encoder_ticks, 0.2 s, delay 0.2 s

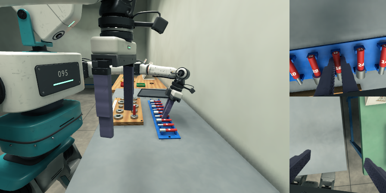R joints 120 37 -91 98 116 -104 64, 420 -160 225, 0 0 -100, 0 -100 0, 128. L joints 90 40 -91 61 -78 105 38, 502 312 25, -33 -9 -94, 26 -97 0, 14. Torso joints 332. Base. Camera 533 -454 367, -18 94 -29, 98 19 2
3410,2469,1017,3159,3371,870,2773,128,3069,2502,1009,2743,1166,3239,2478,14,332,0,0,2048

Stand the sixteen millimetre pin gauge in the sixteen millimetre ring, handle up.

3410,2469,1018,3159,3371,870,2773,128,3096,2531,1025,2791,1170,3246,2487,8,332,0,0,2048
